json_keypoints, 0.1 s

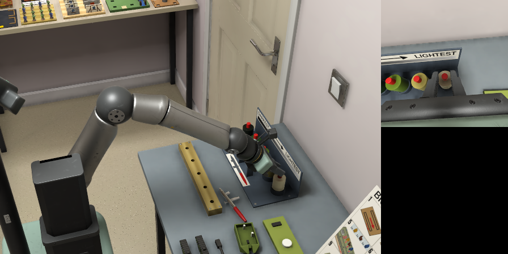R -47 -652 107, 0 -71 -70, -100 0 0, 24. Base. Camera -1084 -27 1241, 74 -24 -63, -30 -95 1
{"arm": {"points": [-46.7, -567.0, 191.2, -25.1, -652.2, 106.6, -68.8, -652.2, 106.7]}, "base": [0.0, 0.0, 0.000]}

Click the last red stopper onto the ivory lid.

{"arm": {"points": [-46.5, -574.1, 193.2, -36.7, -659.2, 108.6, -56.7, -659.2, 108.7]}, "base": [-0.2, 0.0, 0.000]}
